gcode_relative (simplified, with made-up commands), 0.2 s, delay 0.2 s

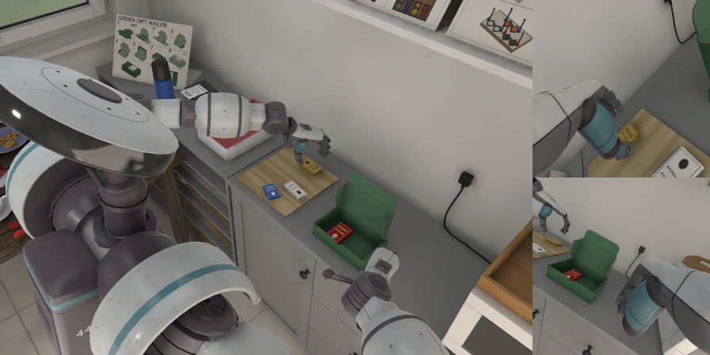R 561 -190 957, 27 18 -95, 94 15 30, 0, tips 30 54 100, 26 60 154, 9 54 93. L 811 301 913, 13 1 -99, -94 30 -13, 69, tips 21 -13 153, 30 -102 154, 6 -102 155. Base. Camera -77 -515 1958, 46 56 -69, 77 -64 -1

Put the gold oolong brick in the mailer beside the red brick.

T2 G91 G1 X10.6 Y13.2 Z-10.6 A-0.9 B0.2 C5.5 S68.7
